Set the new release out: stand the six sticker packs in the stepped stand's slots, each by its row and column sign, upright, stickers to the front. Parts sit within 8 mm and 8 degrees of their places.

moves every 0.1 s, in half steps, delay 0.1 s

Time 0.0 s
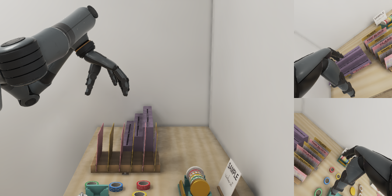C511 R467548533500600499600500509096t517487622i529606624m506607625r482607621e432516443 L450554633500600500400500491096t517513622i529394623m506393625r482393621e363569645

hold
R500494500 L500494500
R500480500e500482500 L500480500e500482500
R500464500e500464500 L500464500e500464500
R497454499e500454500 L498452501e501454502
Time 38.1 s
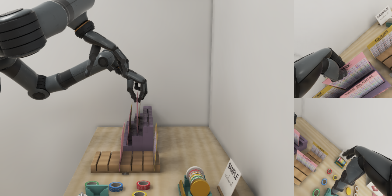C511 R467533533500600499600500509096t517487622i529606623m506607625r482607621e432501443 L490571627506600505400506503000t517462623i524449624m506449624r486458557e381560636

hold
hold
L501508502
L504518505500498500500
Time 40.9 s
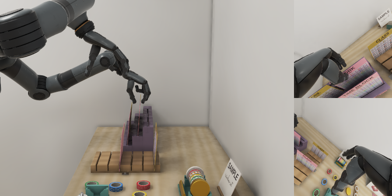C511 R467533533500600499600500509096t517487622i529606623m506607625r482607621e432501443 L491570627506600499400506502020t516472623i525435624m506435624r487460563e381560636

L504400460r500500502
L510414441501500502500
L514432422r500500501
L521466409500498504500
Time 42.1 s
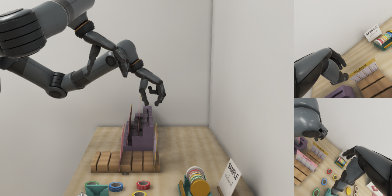C511 R467533533500600499600500509096t517487622i529606623m506607625r482607621e432501443 L505568581500600500400500500021t516472623i525435624m506435624r487460567e406555619

L511568462
L505548479
L501530491
L499514498
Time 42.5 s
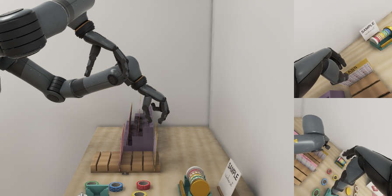C511 R467533533500600499600500509096t517487622i529606623m506607625r482607621e432501443 L507581574500600500400500499021t516472623i525435624m506435624r487460567e406558614

hold
L500502500
L500500500
hold
hold
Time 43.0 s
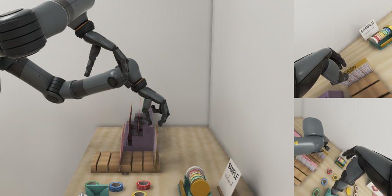C511 R467533533500600499600500509096t517487622i529606623m506607625r482607621e432501443 L507583573500600500400500499021t516472623i525435624m506435624r487460567e405559614

L500514500t500498500i500502500m500501500
L501528502t500496500i500504500m500504500
L500538500
L500538500t500497500i500504500m500504500
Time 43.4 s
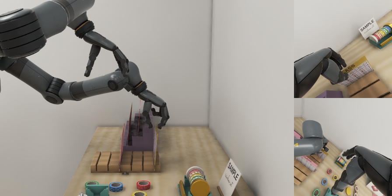C511 R467533533500600499600500509096t517487622i529606624m506607625r482607621e432501443 L507586574500600500400500499016t516470623i525437624m506437624r487460567e405560614

L500530500t500497500i500504500m500504500
L500518500t500497500i500504500
Lt500497500i500504500m500504500
Lt500497500i500504500m500504500
